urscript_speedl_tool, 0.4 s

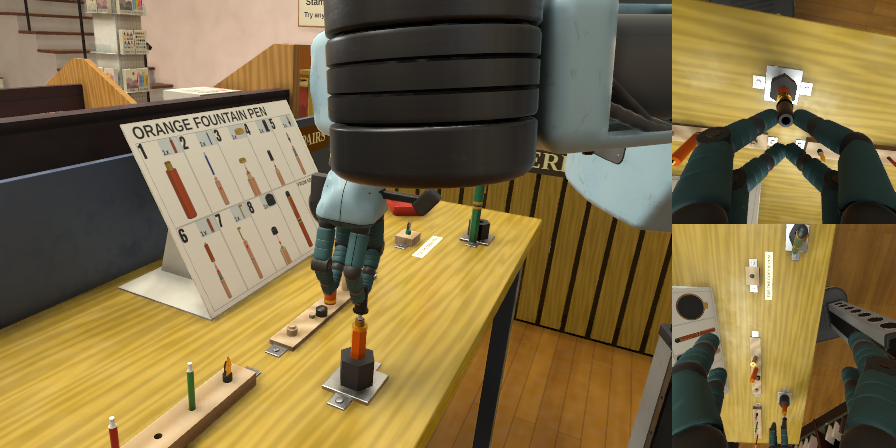R 213 67 902, 0 100 0, 91 0 -42, 112, tips 19 -66 131, 19 66 131, -19 66 131, -19 -66 131. L 23 267 541, -3 100 -2, -36 -3 -93, 10, tips 19 14 130, 19 -12 130, -19 -5 131, -19 7 131. Base. Camera 397, 1 34 94, 100 -4 0

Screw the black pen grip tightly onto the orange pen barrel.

speedl(in_tool([0.000, 0.000, 0.000, 0.00, 0.00, 0.00]), a=5) # right
rq_move(0) # right
set_thumb([0.000, 0.000, 0.000]) # right
set_index([0.000, 0.000, 0.000]) # right
set_middle([0.000, 0.000, 0.000]) # right
set_ring([0.000, 0.000, 0.000]) # right
speedl(in_tool([0.000, 0.000, 0.021, 0.00, 0.00, 0.00]), a=5) # left
rq_move(255) # left
set_thumb([0.000, 0.000, 0.000]) # left
set_index([0.000, 0.000, 0.000]) # left
set_middle([0.000, 0.000, 0.000]) # left
set_ring([0.000, 0.000, 0.000]) # left
set_base([0.000, 0.000, 0.000])
